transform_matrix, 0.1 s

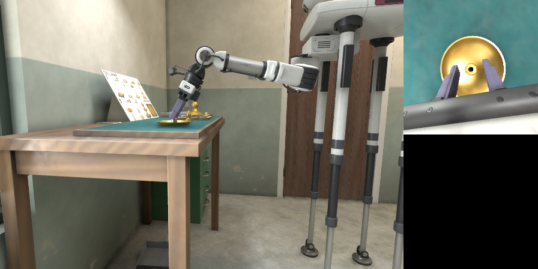R 751 490 857, 47 9 -88, 18 -98 -1, 42. Base. Camera 478 1279 894, 21 -97 -12, -98 -22 0
matrix: 0.866 0.177 0.468 0.751 0.152 -0.984 0.090 0.490 0.477 -0.006 -0.879 0.857; gripper: 0.042
base: 0.000 0.000 0.000

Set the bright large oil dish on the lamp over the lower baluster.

matrix: 0.865 0.177 0.469 0.750 0.152 -0.984 0.091 0.491 0.477 -0.007 -0.879 0.845
